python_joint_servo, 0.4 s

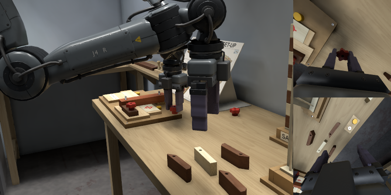R joints 12 -4 -27 97 6 -110 22, 452 -49 999, 0 0 -100, 0 -100 0, 94. L joints -1 71 -47 114 -51 -36 1, 229 370 874, 0 0 -100, 95 -32 0, 36. Torso joints 756. Base. Camera 610 -675 1222, -41 87 -27, 91 41 -6
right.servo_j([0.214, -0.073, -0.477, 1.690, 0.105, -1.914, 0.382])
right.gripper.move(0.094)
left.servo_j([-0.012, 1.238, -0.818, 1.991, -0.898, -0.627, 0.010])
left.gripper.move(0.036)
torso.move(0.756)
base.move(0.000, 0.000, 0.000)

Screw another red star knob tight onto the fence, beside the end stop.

left.servo_j([-0.206, 1.424, -0.788, 2.129, -0.711, -0.602, 0.690])
left.gripper.move(0.000)
